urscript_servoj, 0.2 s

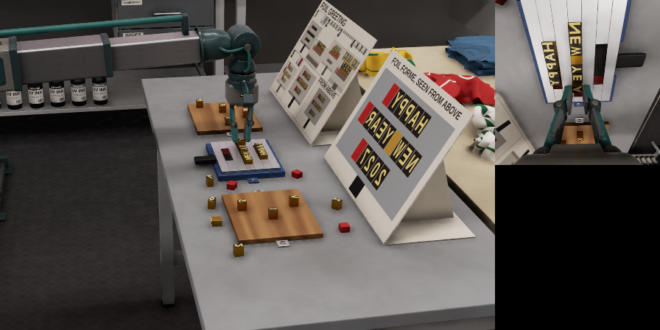R joints -3 92 173 179 0 -92 -87, 861 38 53, 0 0 -100, -100 1 0, 17. Torso joints 561. Base. Camera 482 -1742 808, 20 89 -42, 98 -21 2
servoj([-0.0458, 1.6068, 0.173, 0.179, 0.0016, -1.6083, -1.5102])
rq_move(210)
set_torso([0.561])
set_base([0.000, 0.000, 0.0000])

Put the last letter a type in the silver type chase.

servoj([-0.0446, 1.5993, 0.173, 0.179, 0.0015, -1.6009, -1.5113])
rq_move(236)
